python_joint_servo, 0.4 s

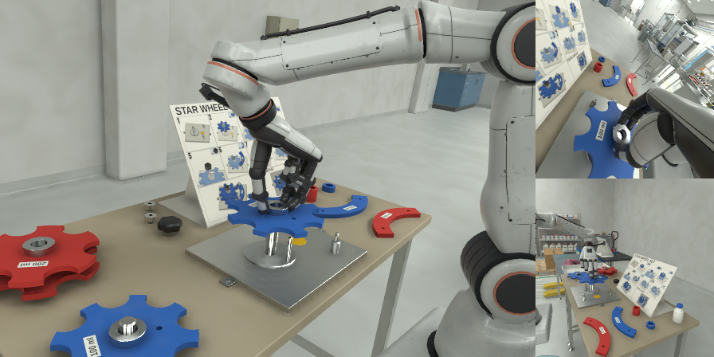R joints -35 5 102 -70 123 92, 455 139 131, 1 0 -100, -13 -99 0, 39, tips 21 37 177, 34 98 178, 8 98 178, -14 61 79, -31 59 72. Torso joints 384. Base. Camera -69 711 447, 66 -68 -33, -69 -72 10
arm.servo_j([-0.615, 0.091, 1.774, -1.214, 2.143, 1.613])
arm.gripper.move(0.039)
arm.move_thumb(0.021, 0.037, 0.177)
arm.move_index(0.034, 0.098, 0.178)
arm.move_middle(0.008, 0.098, 0.178)
arm.move_ring(-0.014, 0.061, 0.079)
arm.move_little(-0.031, 0.059, 0.072)
torso.move(0.384)
base.move(0.000, 0.000, 0.000)

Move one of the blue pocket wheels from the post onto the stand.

arm.servo_j([-0.627, 0.095, 1.822, -1.155, 2.066, 1.681])
arm.gripper.move(0.024)
arm.move_thumb(0.023, 0.066, 0.169)
arm.move_index(0.032, 0.085, 0.174)
arm.move_middle(0.008, 0.084, 0.173)
